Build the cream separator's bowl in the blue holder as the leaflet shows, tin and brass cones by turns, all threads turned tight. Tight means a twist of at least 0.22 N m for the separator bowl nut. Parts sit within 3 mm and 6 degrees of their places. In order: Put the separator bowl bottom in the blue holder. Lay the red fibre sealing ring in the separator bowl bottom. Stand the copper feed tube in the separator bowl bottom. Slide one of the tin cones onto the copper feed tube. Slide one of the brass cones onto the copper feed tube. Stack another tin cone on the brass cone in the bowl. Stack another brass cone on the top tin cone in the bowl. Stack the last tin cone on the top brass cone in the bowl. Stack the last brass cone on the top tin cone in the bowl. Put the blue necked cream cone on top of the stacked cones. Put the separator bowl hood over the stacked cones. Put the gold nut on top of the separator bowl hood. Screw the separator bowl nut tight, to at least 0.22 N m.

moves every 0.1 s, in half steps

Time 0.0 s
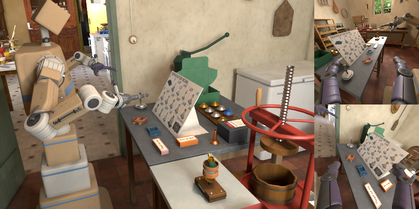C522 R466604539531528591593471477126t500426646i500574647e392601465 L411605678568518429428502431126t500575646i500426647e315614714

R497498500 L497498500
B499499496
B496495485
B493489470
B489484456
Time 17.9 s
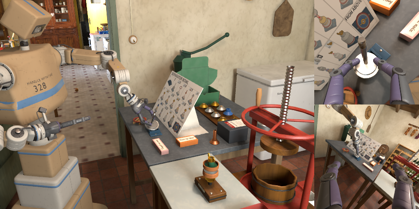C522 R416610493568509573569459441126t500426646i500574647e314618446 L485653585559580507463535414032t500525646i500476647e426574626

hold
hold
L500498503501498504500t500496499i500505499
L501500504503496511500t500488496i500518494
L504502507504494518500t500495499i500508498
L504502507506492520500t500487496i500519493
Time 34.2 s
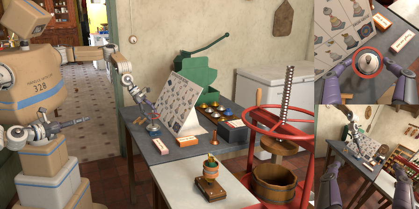C522 R416610493568509573569459441126t500426646i500574647e314618445 L487647586557580480467500406073t500547646i500457647e426568647

L500576500
L497556503
L497540503
L497526500499502499500
L497518500
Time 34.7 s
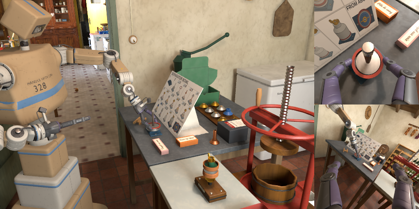C522 R416610493568509573569459441126t500426646i500574647e314618445 L487660586557579479466500406073t500547646i500457647e425577645

L497510503
hold
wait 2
Lt500494500i500508499
Lt500500499i500500501
Lt500502500i500498500
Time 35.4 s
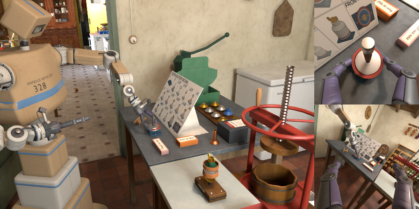C522 R416610493568509573569459441126t500426646i500574647e314618446 L487661586557579479466500406076t500549645i500456647e425578645

Lt500504500i500496500
Lt500505501i500493500
hold
Lt500500501i500496500
Lt500498500
L497488503500498500500
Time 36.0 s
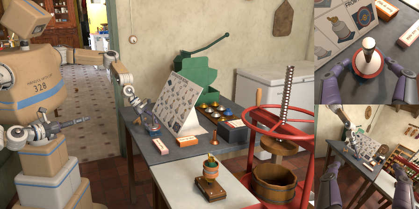C522 R416610493568509573569459441126t500426646i500574647e314618446 L487661586557579479466500406086t500553646i500450647e425578645

L494476506500496500500
L490456518500488497500t500499500
L481434535500478497500
L474420554500472497500
L469420568500468497500
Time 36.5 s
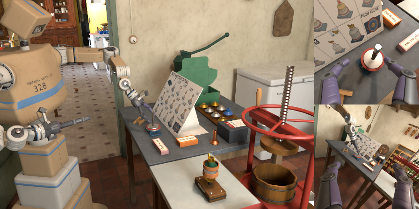C522 R416610493568509573569459441126t500426646i500574647e314618446 L484648593561578487479500402085t500551646i500450647e425571650

L473424580500466497500t500489500i500511500
L483430588500466500500
L495444589500468500500t500490500i500511500
L508462582501470501500t500495500i500512500
L512476567501476501500t500495500i500512500e491482514
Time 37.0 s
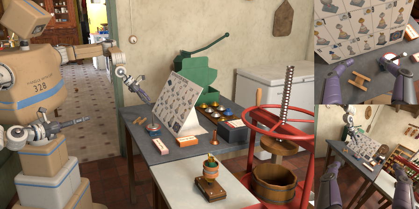C522 R416610493568509573569459441126t500426646i500574647e314618446 L482633614564577504507499400061t500540646i500462647e422562660

L511486548501484501500t500489500i500512500e494484508
L507492527501492499500t500488500i500506500e500494503
L503496514501496499500t500493500i500506500
L500496506500498500500t500495500
Lt500497499i500506498
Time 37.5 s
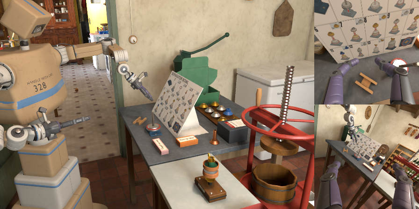C522 R416610493568509573569459441126t500426646i500574647e314618446 L484631621563577510515500401038t500528646i500474647e421560661

Lt500499500i500501500
Lt500499500
hold
B501501497
B503503488
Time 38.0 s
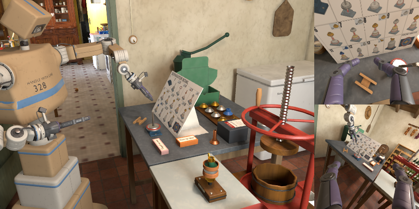C522 R415610493568509573569459440126t500426646i500574647e314618446 L485631620563577509514500401034t500526646i500475647e422560661

B506507476
B510511463
B513515451
B516517442
B519519433
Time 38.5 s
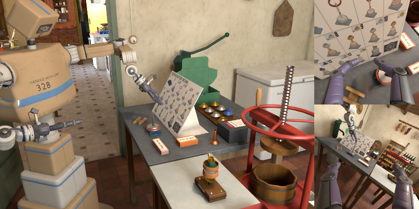C522 R410610487579509561558459430126t500426646i500574647e304618455 L499631601563577499498500400034t500526646i500475647e441560653

B521521426
B521522423
L497496503 B522523420
B522522422
B522522423
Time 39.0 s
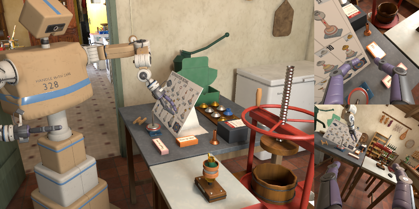C522 R399610478593509536536459416126t500426646i500574647e288618477 L517631563560577481470500405034t500526646i500475647e475560629

B520520429
B518519436
B516516444
B512513456
B509509467
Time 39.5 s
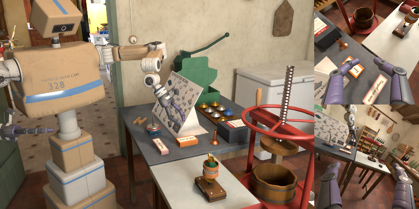C522 R390610473598509516519459411126t500426646i500574647e281618497 L522631533555577469451500413034t500526646i500475647e496560604

B505506480
hold
hold
hold
hold
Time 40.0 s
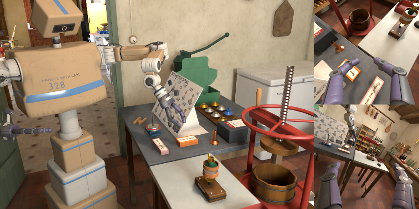C522 R388610473599509514516459410126t500426646i500574647e280618500 L522631529555577468449500414034t500526646i500475647e499560600

hold
hold
hold
L508502509500496500500
L523508517500492500500
L542518528500486500500
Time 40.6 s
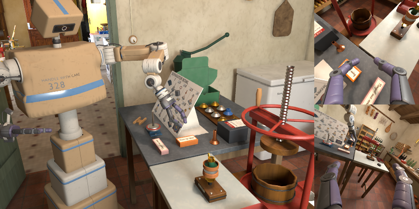C522 R388610473599509514516459410126t500426646i500574647e280618500 L524632531555577470452500413034t500526646i500475647e499561601

L561528541500480503500
L573534548500476503500
L578536553499474501500
L578536553500472500500
L578534553501472501500
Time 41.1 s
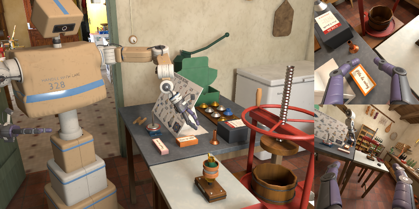C522 R389610473599509514516459410126t500426646i500574647e280618500 L544642543559579482472500404034t500526646i500475647e500566605

L569528544500476500500
L558524538500482500500
L537516526500488500500
L521510516500492500500
L508502509
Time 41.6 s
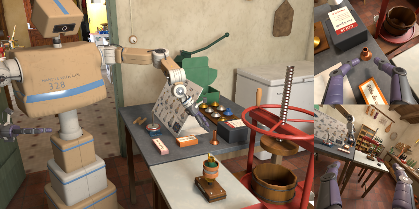C522 R389610473599509514517459410126t500426646i500574647e280618500 L557648551560580492487500401034t500526646i500475647e500570604

L504498504499498499500
L501498504
hold
hold
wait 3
L497496500
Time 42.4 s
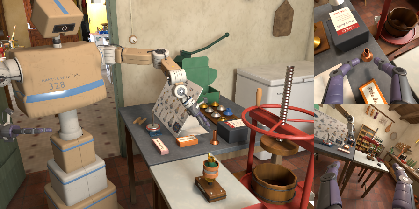C522 R389610473599509514516459410126t500426646i500574647e280618500 L558648551561579492488500401034t500526646i500475647e500570605

hold
hold
hold
L506508500
L516522499
L527534499
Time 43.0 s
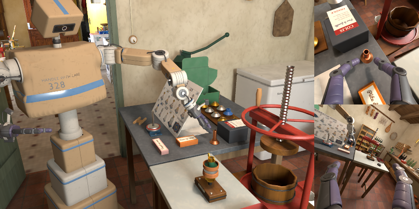C522 R389610473599509514516459410126t500426646i500574647e280618500 L560652551560579492488500401034t500526646i500475647e500572603

L531540497500500500500
L527534499
L518524499
L508510500
L503502503500500500500
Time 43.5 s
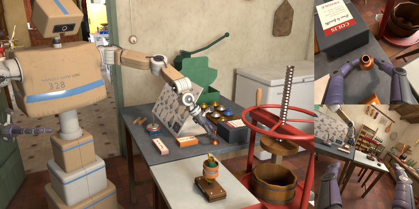C522 R389610473599509514517459410126t500426646i500574647e280618500 L566659550560579493488500401034t500526646i500475647e497578597

hold
Lt500495500i500506500
hold
Lt500495500i500506500
Lt500495500i500506500
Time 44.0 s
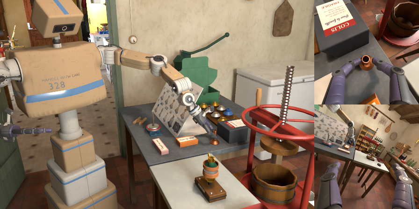C522 R389610473599509514516459410126t500426646i500574647e280618500 L566659550560579493488500401023t500520646i500480647e497578597

Lt500495500i500506500
Lt500495500i500506500
Lt500495500i500506500
Lt500499500i500502499
Lt500493497i500512495
Lt500486493i500523489
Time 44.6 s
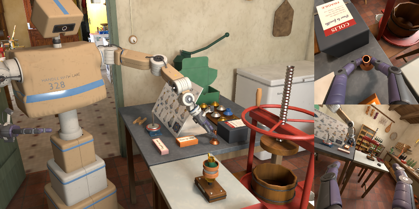C522 R389610473599509514516459410126t500426646i500574647e280618500 L566659550560579493488500401014t500516646i500485647e497578597

L496496501t500481491i500529485
L492484500500504500500
L482472498500508500500t500482491
L458460491500514500500
L434452481500522500500
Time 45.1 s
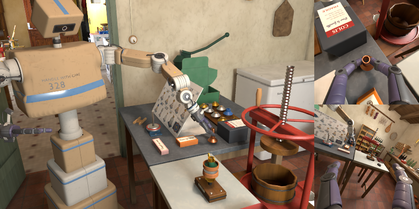C522 R389610473599509514517459410126t500426646i500574647e280618500 L562654549560579489482500402011t500514645i500486646e499574602

L415454474500526500500
L407460471500526500500
L403466467500524500500
L401468466500522500500
L398470466500522500500e497480483
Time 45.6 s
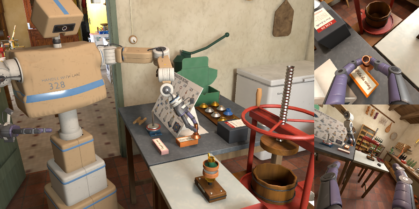C522 R389610473599509514517459410126t500426646i500574647e280618500 L538645541557579476461500408011t500514645i500486646e501568608

L398472466500522500500e494482475
L400474467501522501500e493484467
L403474467501522501500e490484462
L400472467500522500500e486472452
L398472468500522500500e478450443
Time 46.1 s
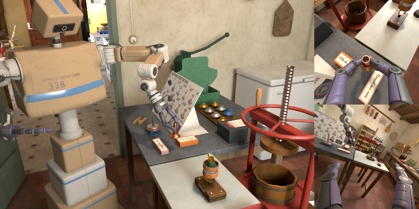C522 R389610473599509514517459410126t500426646i500574647e280617500 L512638531551578465444500417011t500514645i500486646e499562599

L398470471501522501500e468434433
L403468473501520501500e462436436
L403466475500520500500e455436438
L403466478500518500500e448438439
L415468483501516501500e448442450
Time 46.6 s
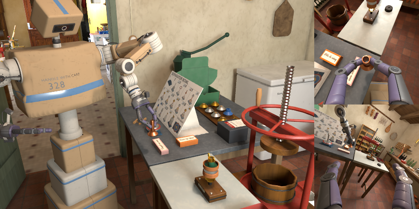C522 R388610473599509514516459410126t500426646i500574647e280617500 L486630524544578456429500429011t500514645i500486646e488545583

L428472487501514501500e455456463
L451480493500510503500
L469486497
L486492500500502500500
L493494501
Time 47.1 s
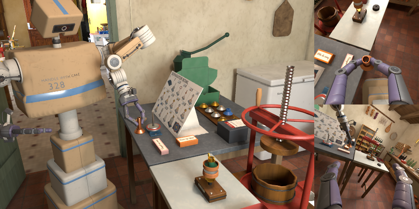C522 R388610473599509514516459410126t500426646i500574647e280618500 L474626521540579453424500435011t500514645i500486646e480539577

hold
hold
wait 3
L501498504
hold
hold
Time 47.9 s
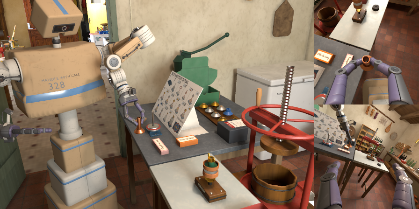C522 R388610473599509514516459410126t500426646i500574647e280618500 L474626521540579453424500435011t500514645i500486646e480538577

hold
B500503504
B499513517
B498527535
B496540551
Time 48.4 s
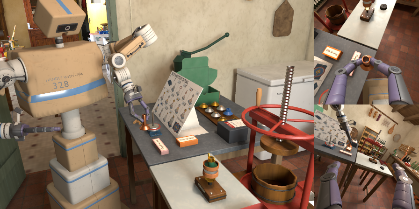C522 R400610479597508521523459412126t500426646i500574647e288618499 L482626534544579457429501430011t500514645i500486646e485539587

B495548561
B494552566
B494552567
B495546559
B496537547
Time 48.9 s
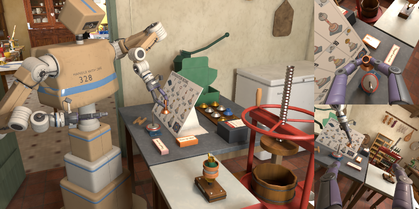C522 R438610509590509542542459419126t500426646i500574647e324618502 L506626580552579467446500416011t500514645i500486646e496538631

B498523529
hold
hold
hold
hold
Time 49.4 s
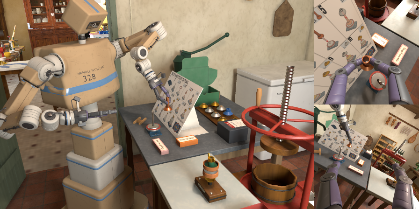C522 R443610513589508545544459420126t500426646i500574647e332618504 L508626586553579469449501414011t500514645i500486646e497538641

hold
hold
hold
hold
L487496499500502500500
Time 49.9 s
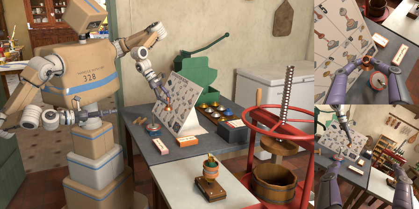C522 R443610513589509545544459420126t500426646i500574647e332618504 L508626587553579469449500414011t500514645i500486646e497538641

L477494497501506501500e486484486
L466490491503510500500e477472477
L458490488503512500500e476476473
L463492491501508501500
L477494494501506501500
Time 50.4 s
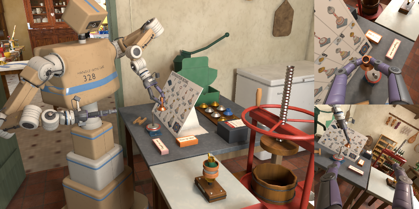C522 R443610513589509545544459420126t500426646i500574647e332617504 L499624584550580466442502418011t500514645i500486646e492534636

L487496499
hold
hold
L499496501
hold
hold
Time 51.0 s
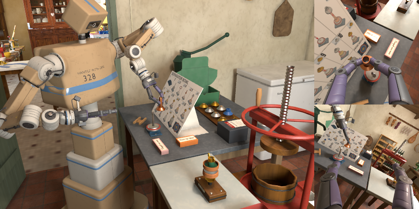C522 R443610513589509545544459420126t500426646i500574647e332617504 L498624583550580466441502419011t500514645i500486646e491533635

hold
L484498507
L469498508
L452500508e461478460
L445504510e451472453
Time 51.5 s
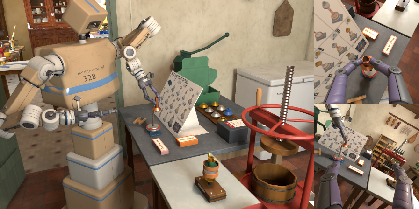C522 R443610513589509545544459420126t500426646i500574647e332618504 L491625584550580466441502419011t500514645i500486646e487531631

L459512510e462490459
L479522507e486512472
L493528504e500522480
L497524503
L499524504
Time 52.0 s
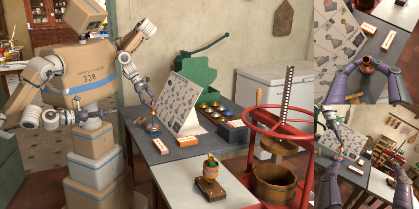C522 R443610513589509545544459420126t500426646i500574647e332618504 L487631585550580466442502419011t500514645i500486646e482533623

L499526504t500483492i500529484
L497542503
L500556503
L500558503
L500552503e511556486
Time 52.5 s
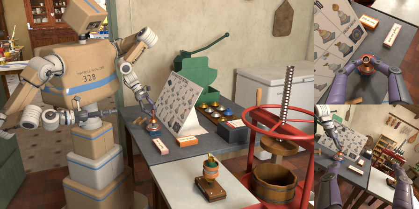C522 R443610513589509545544459420126t500426646i500574647e332618504 L487642585550580466441502419011t500514645i500487646e483544617

L497540503e511548492
L497526503
L499512504
hold
hold
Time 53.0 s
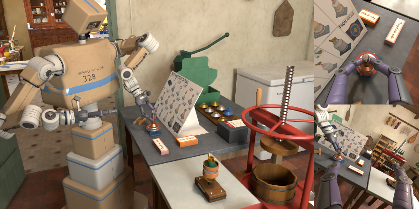C522 R443610513589509545544459420126t500426646i500574647e332618504 L487649585550580466441502419011t500514645i500487646e484551615

hold
Lt500491497i500515494
Lt500499500i500501500
Lt500502500i500498500
Lt500504500i500496500
Lt500504499i500497499
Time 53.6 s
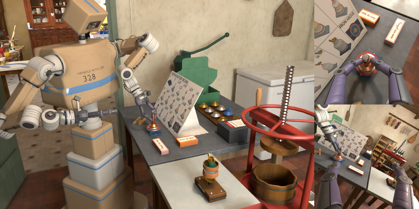C522 R443610513589509545544459420126t500426646i500574647e332618504 L487649585550580466441502419017t500517646i500484647e484551616

hold
Lt500501500i500497500
hold
L497494503t500512501i500487500
L493488507t500522500i500478500
L484478513
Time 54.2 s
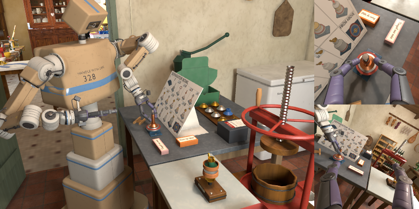C522 R443610513589509545544459420126t500426646i500574647e332618504 L487648585550580466441502419041t500530646i500472647e484551615

L474470520t500512500
L479464521i500494500
L496464513
L518456507t500501500e510446533
L535434507500498503500e518422564
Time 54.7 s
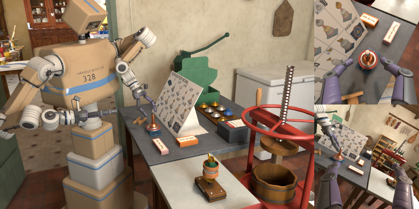C522 R443610513589509545544459420126t500426646i500574647e332618504 L485639589550580466441502419066t500542646i500459647e481542617

L545416509e526414589
L551404512
L555404513500498500500e535444618
L559406517
L565414526
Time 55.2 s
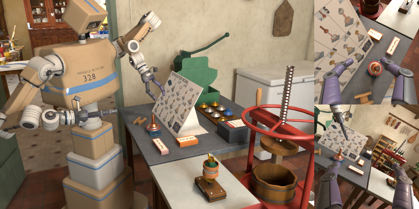C522 R443610514589509545544459420126t500426646i500574647e332618504 L499616591549580467443501418067t500542646i500459647e489524644

L571422534501500501500
L576428543
L582436548500498503500
L582446554
L583454558
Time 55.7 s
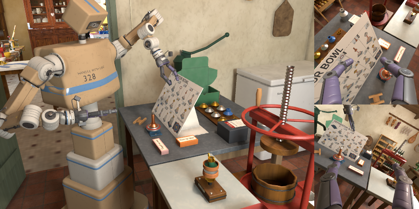C522 R443610514589509545544459420126t500426646i500574647e332618504 L519599601548582467443500418067t500542646i500459647e492523674

L586462561503500500500e497518574
L586472564503500503500e497518559
L586484564
L585500565501500501500
L583522564503498503500
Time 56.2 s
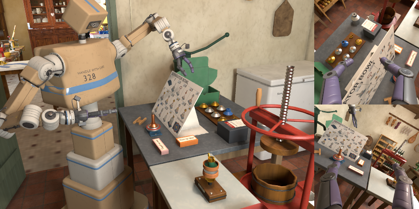C522 R443610514589509545544459420126t500426646i500574647e332617504 L542594617545583468443500418067t500542646i500459647e493530690

L579540560
L570558554503500503500
L561570550
L552582544503500503500
L545590537
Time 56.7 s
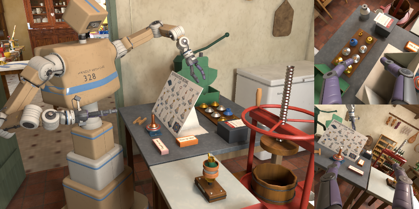C522 R443610514589509545544459420126t500426646i500574647e332617504 L560610631542586471443500418067t500542646i500459647e497541694

L539594531501500501500
L535596530501500501500
L534598528503500503500
L532600527503500503500
L528592523501500501500
